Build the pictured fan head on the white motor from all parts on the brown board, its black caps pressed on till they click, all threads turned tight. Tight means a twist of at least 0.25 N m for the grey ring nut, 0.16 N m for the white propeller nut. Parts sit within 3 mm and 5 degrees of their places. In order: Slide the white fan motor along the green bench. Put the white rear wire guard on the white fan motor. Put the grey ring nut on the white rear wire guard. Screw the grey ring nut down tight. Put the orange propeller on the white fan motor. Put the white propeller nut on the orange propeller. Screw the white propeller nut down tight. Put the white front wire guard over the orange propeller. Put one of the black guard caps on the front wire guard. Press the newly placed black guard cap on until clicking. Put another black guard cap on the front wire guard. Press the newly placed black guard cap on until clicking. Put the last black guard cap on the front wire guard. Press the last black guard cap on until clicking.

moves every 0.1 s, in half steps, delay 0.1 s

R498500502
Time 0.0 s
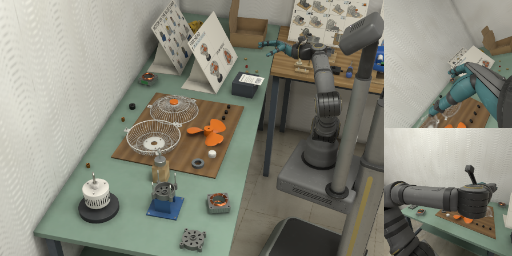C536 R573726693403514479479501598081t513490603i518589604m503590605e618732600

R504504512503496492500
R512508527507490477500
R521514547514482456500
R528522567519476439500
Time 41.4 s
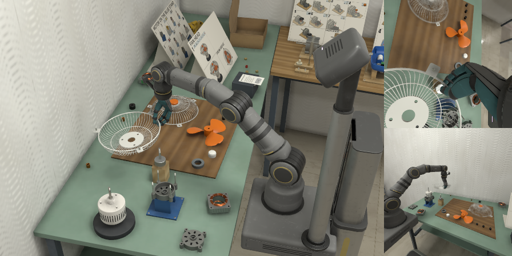C536 R463764613450580466566561545002t514534603i517548604m504549605e533717565

R502498502 B500546499
B500533500
B500518500
Rt499507498
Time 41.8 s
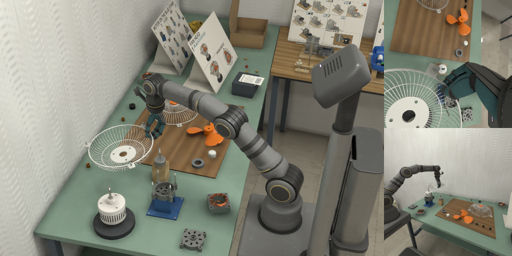C536 R459764596450580466566560545002t514534603i517548604m504549605e529717551

hold
hold
hold
hold
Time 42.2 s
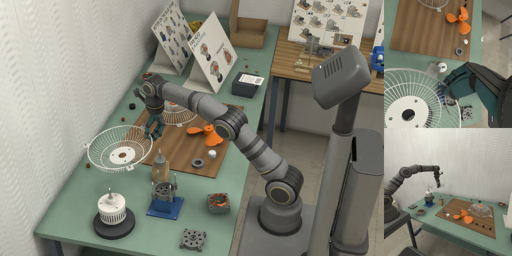C536 R459764596450580466566561545003t513533603i517548604m504549605e529717551

hold
R500498500
R499498496
R496498488500498500500
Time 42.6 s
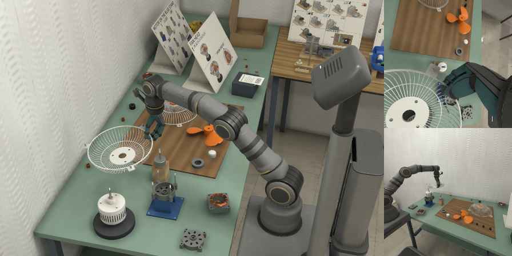C536 R459764596450580466566561545003t513534603i517548604m504549605e529717551

R490500475500494500500
R484500460498490500500
R475498443498486502500
R471498427498482502500
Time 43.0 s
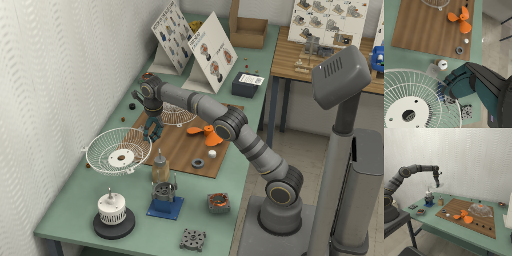C536 R457764591451580464564561547003t513533603i517548604m504549605e529716549

R468498418500480502500
R465500414500480500500
R466502420498482500500
R471506429498484500500
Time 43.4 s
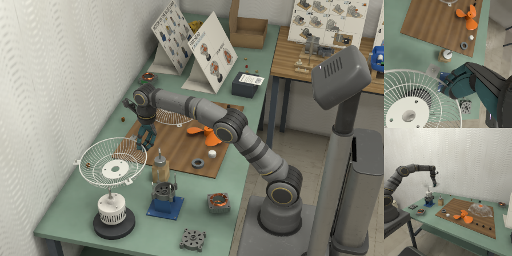C536 R451764577455580459558561554003t513534603i517548604m504549605e528715543

R478510445498486500500
R484512460498490502500
R490510475498494502500t501507497i500495499
R494508487
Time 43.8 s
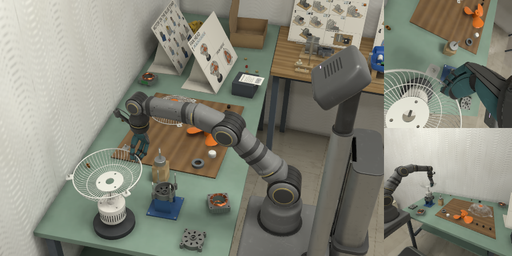C536 R447766567459579455554561558003t513534603i517548604m504549605e527715541

R497504494500498500500
hold
hold
hold
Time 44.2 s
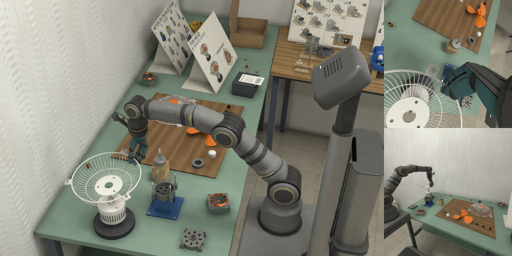C536 R447767566459579455553561559003t513534603i518548605m504549605e527715540

hold
hold
R501500504496500503500
R501502506495500505500
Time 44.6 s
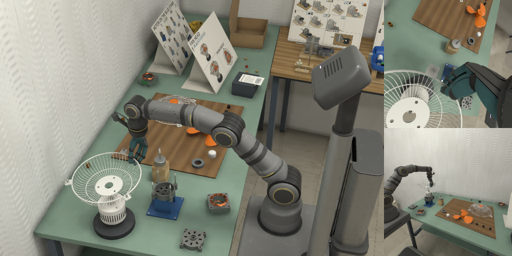C536 R447767566459579455553561559003t513534603i518548605m504549605e527715540

R501508508493500507500
R503512510491498509500
R501520510491498509500
R501526510491498509500
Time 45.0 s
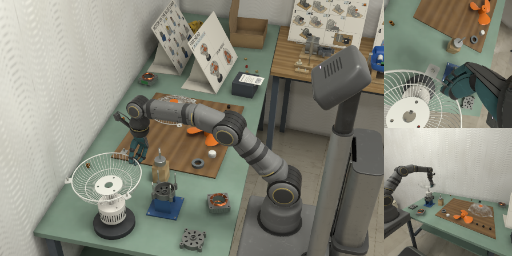C536 R447769567456575451550566556003t513534603i518548605m504549605e528714542

R501532506493498507500
R501534506
R501534504
R500532502
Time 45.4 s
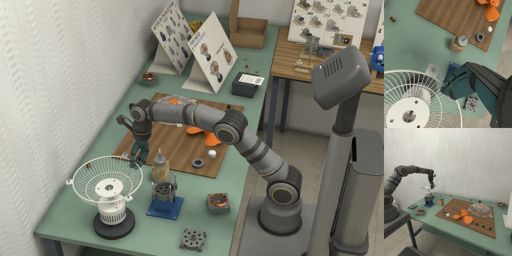C536 R447775568454573448547569555003t513534603i518548605m504549605e528714543

R500526502
R502518500
hold
hold
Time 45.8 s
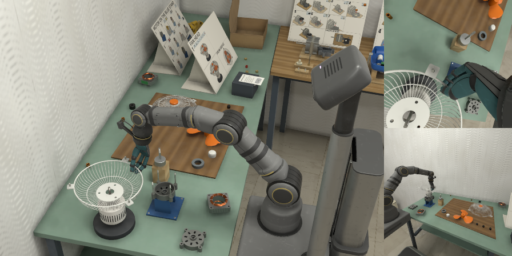C536 R447779568454573448547569555003t513534603i518548605m504549605e528715543

R500498502
hold
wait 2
R500502500
R500504500t502507498i500494498
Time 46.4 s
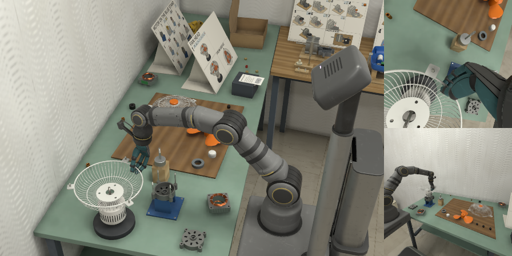C536 R447779568454573449547569555003t513534603i518548605m504549605e528715543

R502510498
R502512498498502502500
R502516498
R502518500
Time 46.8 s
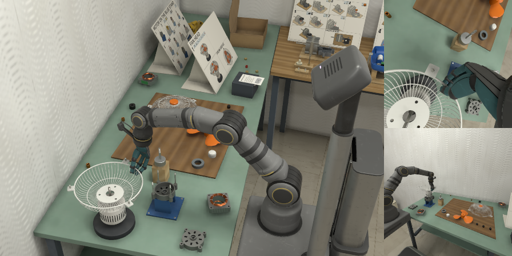C536 R447781567454572449547569555003t514533603i518548605m504549605e528715542

R500520500
R500520500
R500518500
R500518502
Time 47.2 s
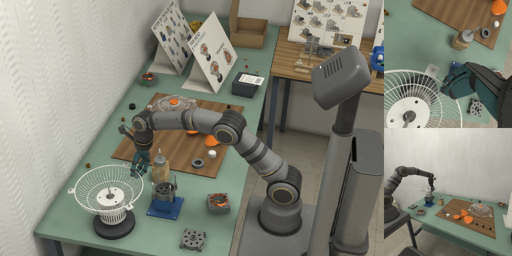C536 R447784567454572449548569554003t514533603i518548605m504549605e527715542

R500516502
R499514504500498500500
R499510504500496500500
R497508505
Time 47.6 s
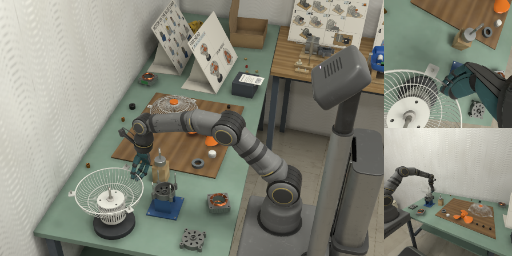C536 R447787568454572448547569555003t514533603i518548605m504549605e527716543

R497506505498496500500
R499504504
R500504502
R502504500t500507497
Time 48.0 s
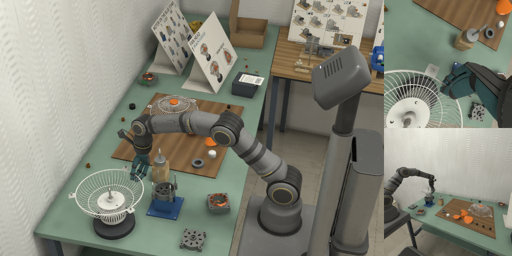C536 R446789568455572447546569555002t514534603i518548605m504549605e526717544

R502504500500502502500
R502502500
R502500500
hold
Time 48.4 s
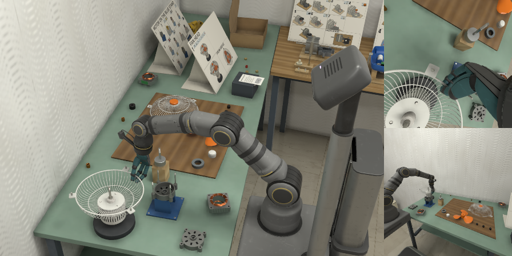C536 R447789568454572448546569555002t514534603i518548605m504549605e526717543

hold
hold
hold
R500498502500500498500t500503499i500497499m500499500
Rt500501500i500499500m500499500
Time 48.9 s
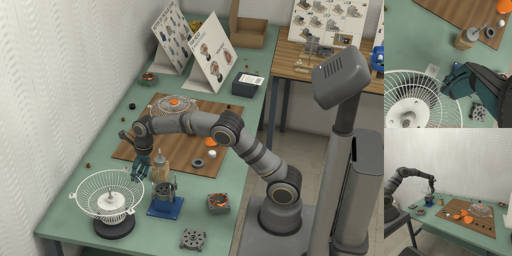C536 R447789568455572448546569555003t514533603i518548605m504549605e526717543

Rt500499500i500501500m500501500
Rt500499500i500502500m500502500
Rt500499500i500503500m500503500
Rt500498500i500503500m500503500
Rt500492500i500507500m500506500
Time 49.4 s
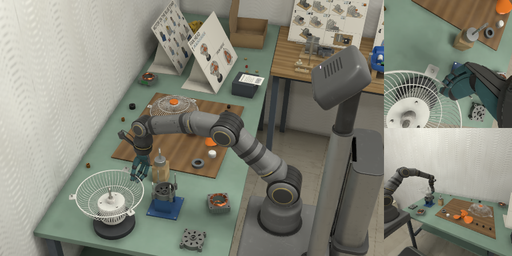C536 R447789568455573448547569555008t514531604i518551605m504552605e526717543

R500500500t499490500
Rt499493501m500504500
hold
hold
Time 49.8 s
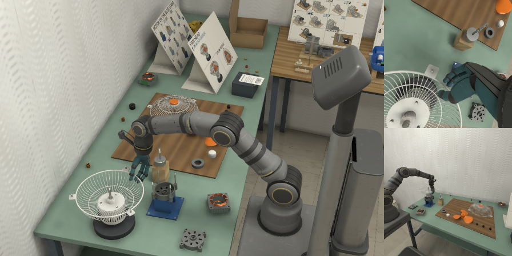C536 R447789568455573448547569555023t513521604i518557605m503557605e526717543

hold
R510484513
R519468521
R527452530
R529440530
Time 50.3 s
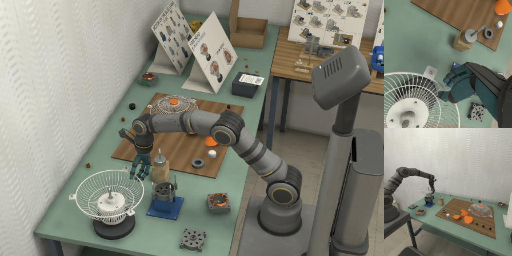C536 R448786570455572448547569555023t513521605i518557605m503557605e528715544

R524424529
R526414528504496497500t500497500i499503500m500502500
R547426544513484490500t500492500i499508500m500508500
R572454564524472482500t500487500i500513500m500513500
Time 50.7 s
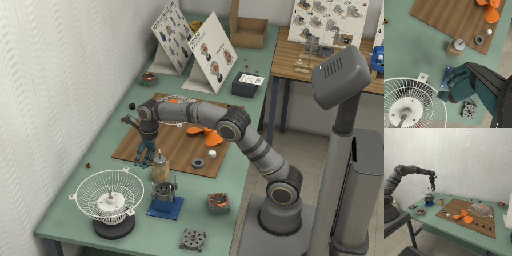C536 R453773575456573448547568557026t513520605i518559605m503559605e532712544

R593480583531464477500t500483500i500516500m500517500
R602496590535460477500t500485500i500514500m500514500
R606512591537458478500t500491500
R606526590540458480500
